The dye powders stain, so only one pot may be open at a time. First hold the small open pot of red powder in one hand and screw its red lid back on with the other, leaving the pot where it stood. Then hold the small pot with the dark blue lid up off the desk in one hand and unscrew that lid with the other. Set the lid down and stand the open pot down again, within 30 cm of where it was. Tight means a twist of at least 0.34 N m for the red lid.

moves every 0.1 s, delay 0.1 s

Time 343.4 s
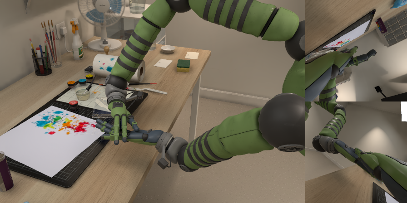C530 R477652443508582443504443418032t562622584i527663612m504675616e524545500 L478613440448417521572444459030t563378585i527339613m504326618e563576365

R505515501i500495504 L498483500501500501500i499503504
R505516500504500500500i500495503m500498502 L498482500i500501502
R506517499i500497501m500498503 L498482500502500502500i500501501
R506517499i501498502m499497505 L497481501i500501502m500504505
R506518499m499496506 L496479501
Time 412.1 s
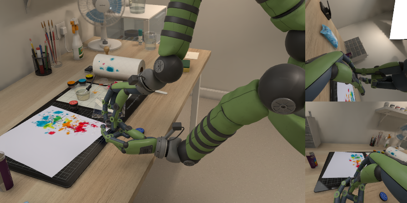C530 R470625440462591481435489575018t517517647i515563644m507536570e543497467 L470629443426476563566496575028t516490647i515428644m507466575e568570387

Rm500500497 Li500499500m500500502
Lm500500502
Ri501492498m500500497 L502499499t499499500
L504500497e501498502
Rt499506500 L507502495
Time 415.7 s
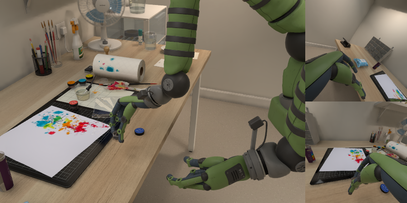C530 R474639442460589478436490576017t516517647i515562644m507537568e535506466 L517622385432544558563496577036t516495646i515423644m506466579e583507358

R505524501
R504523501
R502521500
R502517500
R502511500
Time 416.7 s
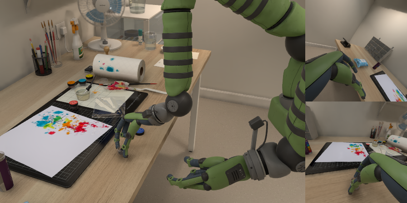C530 R477653443459589478436490576017t516517647i515562644m507537568e526518465 L517622385432544558563496577036t516495646i515423644m506466579e583507358

R501502500
R501504500
R501504499
R501503499
R501502499
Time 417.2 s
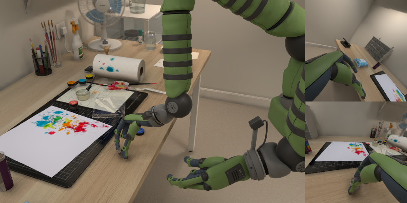C530 R477654443459589478436490576017t516517647i515562644m507537568e525520465 L517622385432544558563496577036t516495646i515423644m506466579e583507358

hold
R501500500
hold
hold
hold
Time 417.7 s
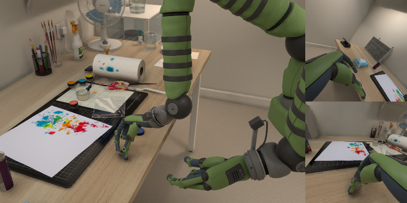C530 R477655443459589478436490576017t516517647i515562644m507537568e525520465 L517622385432544558563496577036t516495646i515423644m506466579e583507358

hold
hold
Rt499506501i501494499
Rt500502500i500498500m500500499
Rt500499500i500501500m500500499
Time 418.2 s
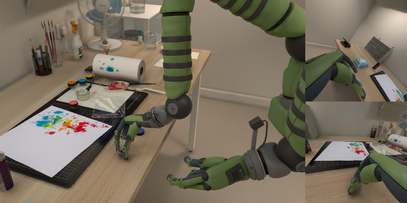C530 R477655443459589478436490576017t516517647i515562644m507537568e525520465 L517622385432544558563496577036t516495646i515423644m506466579e583507358

Rt500499500i500501500m500500499
Rt500498500i500502500m501500500
Rt500498500i500502500m501500500
Rt499494499i500508499m500499502
Rt498491499i500509499m500498506
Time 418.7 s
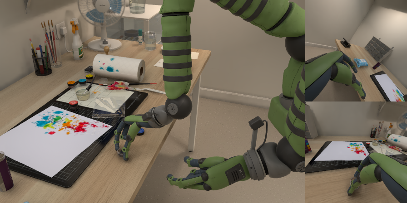C530 R477655443459589478436490576021t517515647i515565644m507537568e525521465 L517622385432544558563496577036t516495646i515423644m506466579e583507358

Rt498494499i500507500m500500505
Rt498497500m500498508
Rt498497500i500503501m500500505
R501497500t499492499i501508500
R502494500t499491499i501510500m500500503
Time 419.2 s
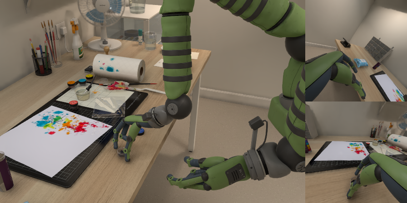C530 R477655443459589478436490576033t516507646i515574644m507535575e525521465 L517622385432544558563496577036t516495646i515423644m506466579e583507358

R504487501t499493499i500507500
R505480501m500498504
R506472502
R506465503
R506457508499501503500
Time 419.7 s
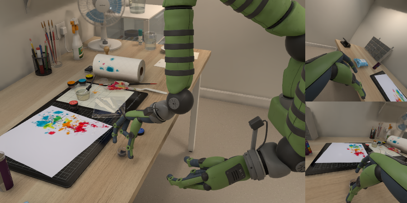C530 R478650443459589477436490576046t515498645i515583644m507534580e528516466 L517622385432544558563496577036t516495646i515423644m506466579e583507358

R506451514497503506500
R506448521495505511500
R505446526493507514500
R505446530492508516500
R504449530492508516500
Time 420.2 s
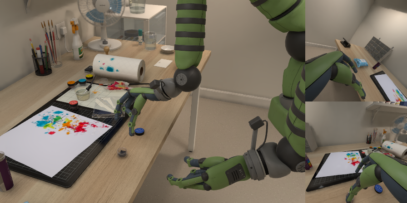C530 R479630449450583476440487579046t515498645i515583644m507533580e540501473 L517622385432544558563496577036t516495646i515423644m506466579e583507358

R504459524494506514500
R503471517496505510500
R502485508
hold
R501498500500500501500
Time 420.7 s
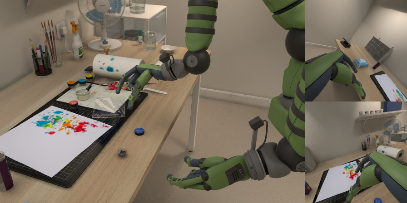C530 R479614459434571474450485585046t515498645i515583644m507533580e550493480 L517622385432544558563496577036t516495646i515423644m506466579e583507357

hold
hold
hold
hold
hold
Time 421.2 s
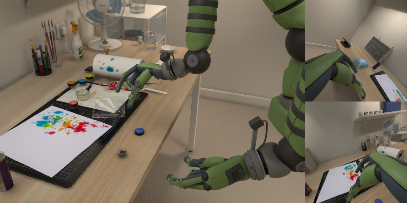C530 R479614459433570474450484585046t515498645i515583644m507533580e550494480 L517622385432544558563496577036t516495646i515423644m506466579e583507358

hold
hold
hold
hold
hold
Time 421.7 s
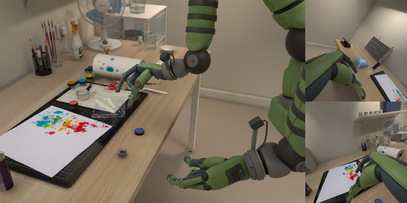C530 R479614459433570474450484585046t515498645i515583644m507533580e550494480 L517622385432544558563496577036t516495646i515423644m506466579e583507358

done
